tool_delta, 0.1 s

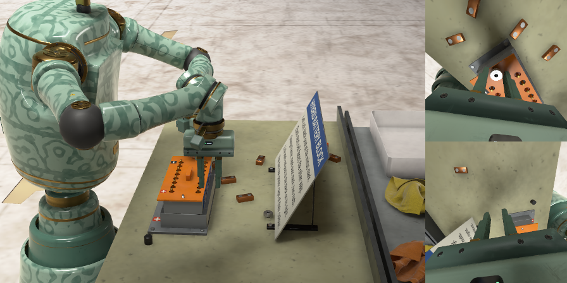R -18 661 1374, 0 100 1, -100 0 6, 26. L -68 767 1786, 0 100 -2, 61 -1 -79, 32. Base. Camera 875, -1 38 93, 100 2 0

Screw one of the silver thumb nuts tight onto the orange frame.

R500500500 L500500500500500442500 B500500500
